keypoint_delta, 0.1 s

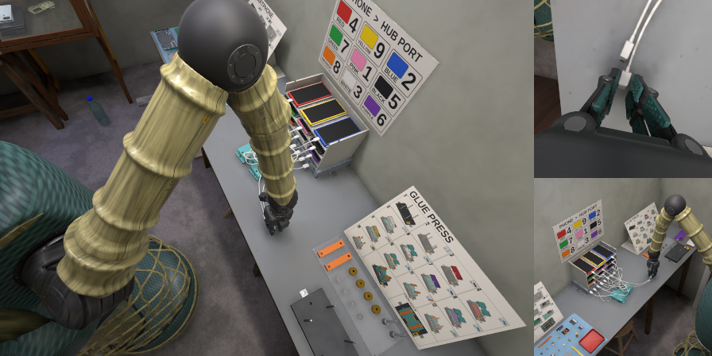R 117 916 306, 2 100 -4, 90 0 43, 21. Base. Camera 943, 9 87 48, 100 -10 0

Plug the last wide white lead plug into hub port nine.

R500506500500501501500501501 B500500500
